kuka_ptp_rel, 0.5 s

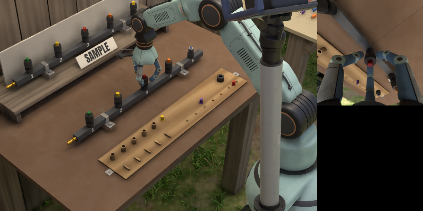R joints 0 36 79 0 55 68, 565 0 894, 0 1 -100, 36 -93 -1, 35, tips 0 -26 146, 22 12 146, -22 13 147. Torso joints 236. Base. Camera -495 1148 2109, 49 -57 -65, -75 -66 2

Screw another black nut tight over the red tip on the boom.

PTP_REL {A1 0.04, A2 -0.09, A3 0.17, A4 0.06, A5 -0.20, A6 -56.64}
